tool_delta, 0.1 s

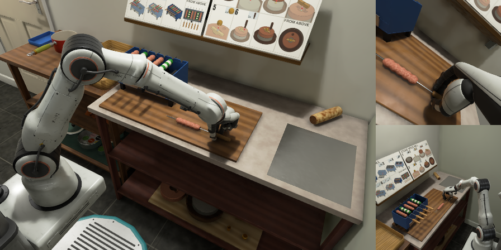R 144 790 838, 3 100 6, 48 -7 88, 24, tips 22 43 176, 34 89 178, 9 89 178, -14 57 94, -30 55 84. Base. Camera 1678, 2 66 75, 100 -3 0

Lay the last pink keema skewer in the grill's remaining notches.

R500500501500500500498t500502500i500497500m500498500r500500500l500500500 B500500500
